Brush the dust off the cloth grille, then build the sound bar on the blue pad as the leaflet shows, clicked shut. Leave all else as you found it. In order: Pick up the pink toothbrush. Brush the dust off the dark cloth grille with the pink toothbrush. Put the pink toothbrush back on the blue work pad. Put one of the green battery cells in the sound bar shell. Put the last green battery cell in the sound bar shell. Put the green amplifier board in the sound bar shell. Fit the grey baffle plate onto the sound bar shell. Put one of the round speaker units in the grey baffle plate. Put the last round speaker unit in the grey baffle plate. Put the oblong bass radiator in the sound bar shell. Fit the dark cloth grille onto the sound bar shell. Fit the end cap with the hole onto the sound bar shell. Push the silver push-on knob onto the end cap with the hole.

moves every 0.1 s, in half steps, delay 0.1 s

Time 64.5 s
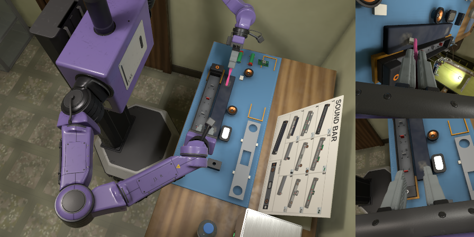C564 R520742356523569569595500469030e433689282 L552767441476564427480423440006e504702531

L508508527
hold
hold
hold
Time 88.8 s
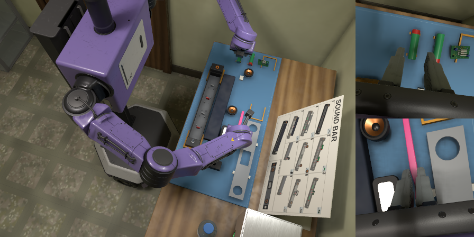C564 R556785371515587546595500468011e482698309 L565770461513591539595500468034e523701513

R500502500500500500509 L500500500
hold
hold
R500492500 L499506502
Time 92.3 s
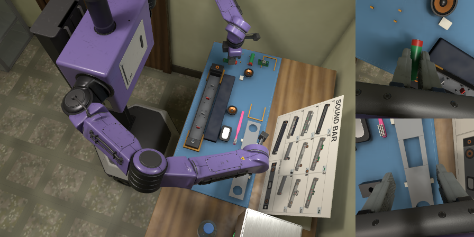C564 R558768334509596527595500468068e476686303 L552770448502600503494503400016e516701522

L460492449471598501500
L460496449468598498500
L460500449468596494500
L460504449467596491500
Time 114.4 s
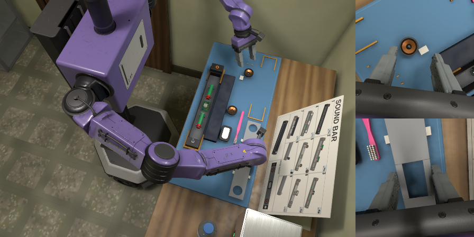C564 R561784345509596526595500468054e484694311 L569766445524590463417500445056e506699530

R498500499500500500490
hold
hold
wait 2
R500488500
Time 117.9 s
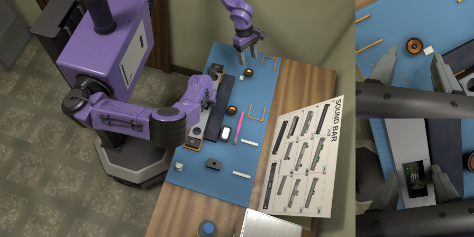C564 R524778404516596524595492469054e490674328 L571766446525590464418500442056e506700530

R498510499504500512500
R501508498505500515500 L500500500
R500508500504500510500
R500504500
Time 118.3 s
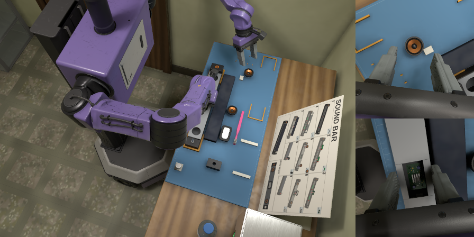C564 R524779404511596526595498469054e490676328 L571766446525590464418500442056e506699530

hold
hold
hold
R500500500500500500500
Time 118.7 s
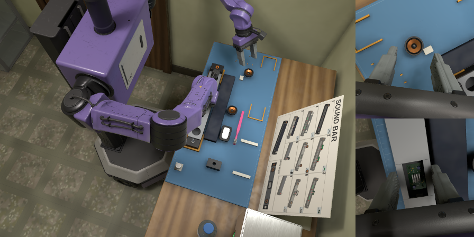C564 R524779404510596526595499468054e490677327 L571766446525590464418500442056e506699530

hold
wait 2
R500500500500500500510
R500500500500500500508
hold
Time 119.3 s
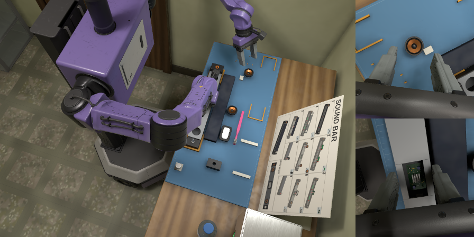C564 R524779404510596526595499468064e490677327 L571766446525590464418500442056e506699530

hold
hold
R500492500
R498484499499500502500
R498480499
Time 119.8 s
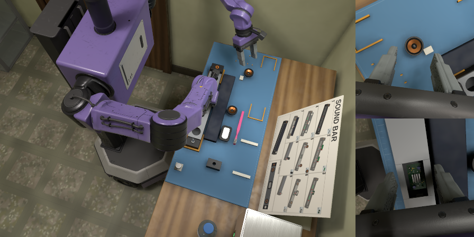C564 R524778404510596526595499468062e490677327 L571766446525590464418500442056e506699530

R498484499
R500490500
hold
hold
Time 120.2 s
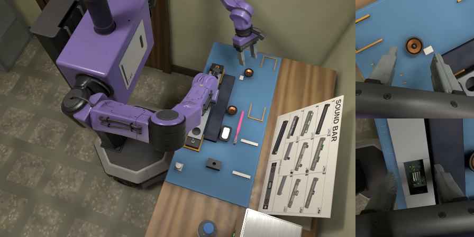C564 R524776404509596526595500468062e490675326 L571766446525590464418500442056e506699530

R500498500502500501476
hold
hold
hold
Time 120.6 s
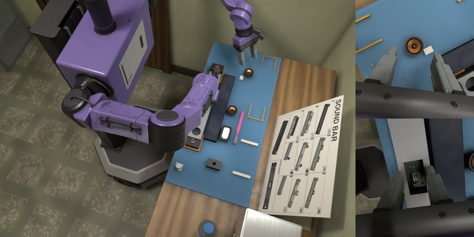C564 R524775404508596527595500468038e490675326 L571766446525590464418500442056e506699530

hold
R501506503
R502514505
R503520508
R502524505
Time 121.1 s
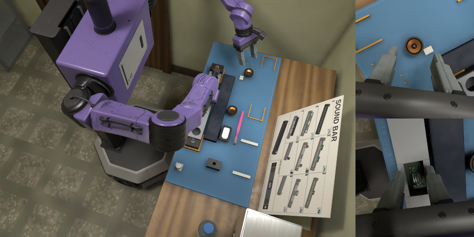C564 R524777404508596527595500468038e490676326 L571766446525590464418500442056e506699530

R501522503
R499522502
R499524502
hold
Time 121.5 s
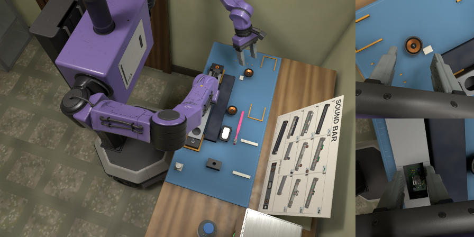C564 R524778405509596527595500468038e491677327 L570766446525590464418500442056e506699530

hold
R499508502500500500500 L506514496
R500492500 L508526490
R504464491502506501500 L513546484498500499500
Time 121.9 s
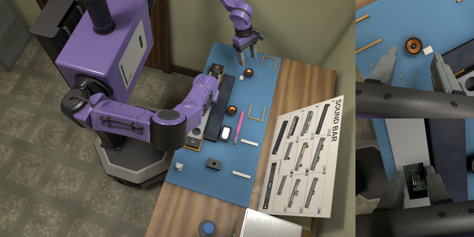C564 R524778404509596526595500468038e491677328 L571767446525590464418500442056e506700530

R508432475503514499518 L515558478
R516414440505532498500 L514560476
R523416406509550495500 L513554477501500498500
R533426375511564494500e418450409 L511540483
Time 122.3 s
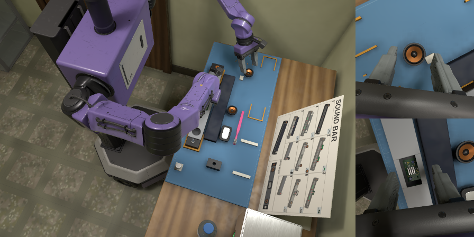C564 R526767399513596527591500458056e487672322 L573776442525590463418500443056e510702527

R537434360511572494500 L506526490
R539440352510578491500
R538446347508580490500 L501504498500500500460
R540452343506582490500 L500500500500500500460
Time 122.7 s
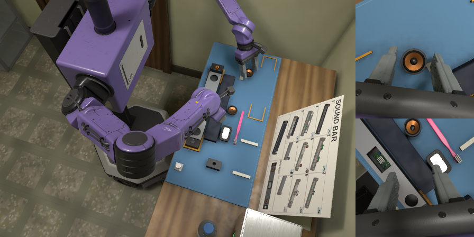C564 R532756375529593524565500424056e472664307 L574781441526590464418500442055e513704524

R541456340506582490500 L500500500500500500460
R541462340505580487500 L500500500500500500490
R538468347503576486500 L500500500500500500490
R529478376500562489500 L500500500500500500490
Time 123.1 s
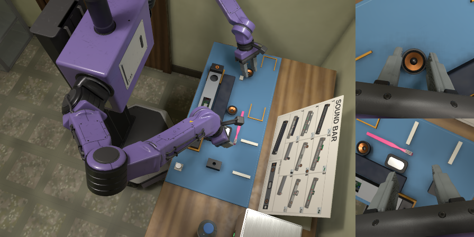C564 R539748348543589511523501403056e457662297 L574781441526590464418500442041e513704524

R521486411499546493500
R511494451
hold
R501500492498504499500
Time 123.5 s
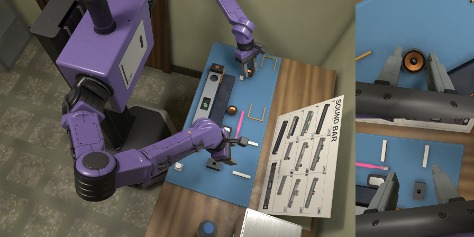C564 R542746333548587500498501400056e451662294 L574781441526590464418500443041e513704524

R501500498
hold
hold
L500488500
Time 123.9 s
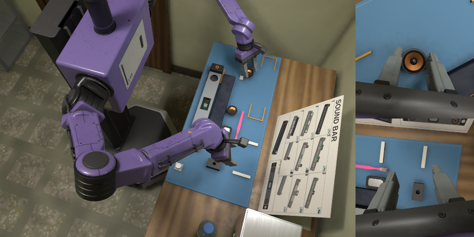C564 R542746333549587498497500400056e451662294 L574781441526590464418500443041e513704524

L497474497
L485452483500504500500
L467442463500508500500
L443444434500514500500
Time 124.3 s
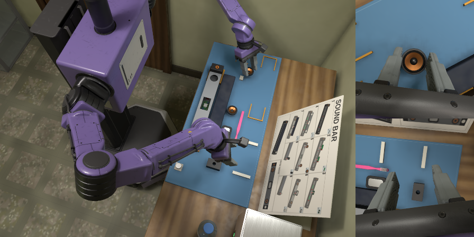C564 R542746333549587498497500400056e451662294 L573776439525590464418500443041e512703524

L418456409500520500500
L402468389500524500500e532506468
L395478382500526500500e542512454
L392484378500526500500e549516444
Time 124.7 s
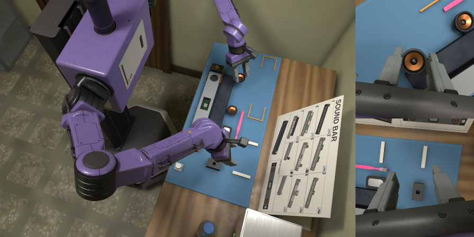C564 R542746333549587498497500400056e451662294 L559768424521590461412501453041e515702522

L390488378499526502500e555514429
L390492378499526502500e556518415
L390498378500526500500
L389502380498526499500
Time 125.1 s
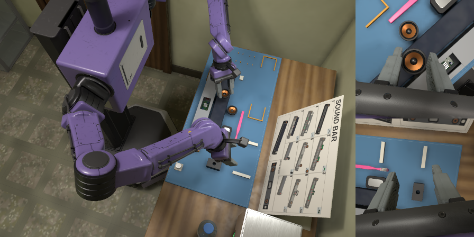C564 R542746333549587498497500400056e451662294 L540767403514590459405500467041e524704510

L391506380498526499500
L394510384497524501500
L400514390499524502500e526526381
L419514413500520500500
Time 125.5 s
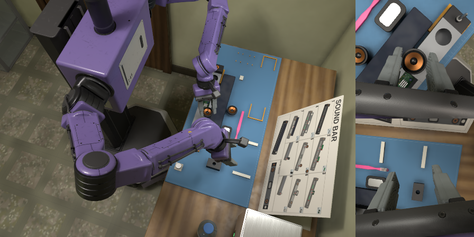C564 R542746333549587498497500400056e451662294 L522768382508590457402500482041e533708490

L443510438500514500500
L470506466
hold
hold
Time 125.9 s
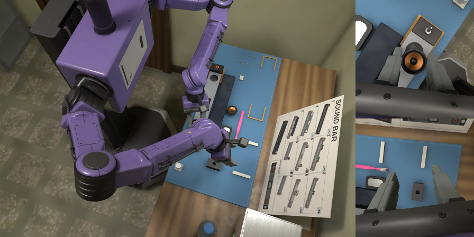C564 R542746333549587498497500400056e451662294 L512770372505590456401500490041e535711476

hold
hold
L501504492
L500510483
L502518479
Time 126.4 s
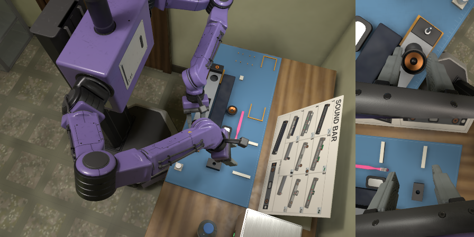C564 R542746333549587498497500400056e451662294 L512770371505590456401500490041e535711475

L504524480
L503530488
L500530494498500499500
L500524500
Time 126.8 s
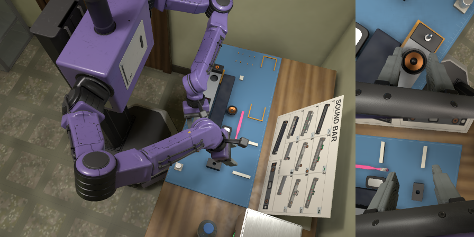C564 R542746333549587498497500400056e451662294 L513774368505590456401500490041e534713472

L500516500
hold
L500504500
hold
